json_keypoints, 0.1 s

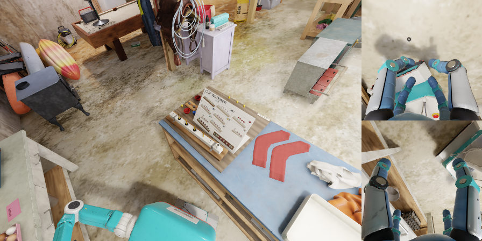R 309 -375 838, 1 1 -100, 1 100 1, 126, tips 0 -73 123, 72 0 123, 0 72 123, -72 0 123. L 292 342 361, 0 0 -100, 96 29 0, 37, tips 0 25 123, 26 0 123, 0 -26 123, -26 0 123. Base. Camera -38 168 1849, -52 -35 -78, -40 91 -14
{"right": {"points": [308.2, -376.1, 958.0, 308.4, -447.8, 837.2, 310.3, -301.7, 838.9], "thumb": [0.0, -72.6, 123.2], "index": [72.4, 0.0, 123.3], "middle": [0.0, 72.4, 123.3], "ring": [-72.5, 0.0, 123.2]}, "left": {"points": [292.0, 342.0, 480.5, 319.7, 350.2, 360.6, 264.7, 333.7, 360.5], "thumb": [0.0, 25.3, 123.4], "index": [25.7, 0.0, 123.3], "middle": [0.0, -25.6, 123.1], "ring": [-25.5, 0.0, 123.4]}, "base": [0.0, 0.0, 0.000]}

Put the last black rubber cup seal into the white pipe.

{"right": {"points": [308.4, -376.0, 957.7, 308.5, -447.8, 836.9, 310.5, -301.7, 838.5], "thumb": [0.0, -72.5, 123.2], "index": [72.3, 0.0, 123.3], "middle": [0.0, 72.3, 123.3], "ring": [-72.3, 0.0, 123.3]}, "left": {"points": [270.6, 349.6, 433.3, 298.6, 357.9, 313.4, 243.6, 341.3, 313.2], "thumb": [0.0, 25.4, 123.4], "index": [24.9, 0.0, 123.1], "middle": [0.0, -25.7, 123.5], "ring": [-25.6, 0.0, 123.3]}, "base": [0.2, 0.0, 0.000]}
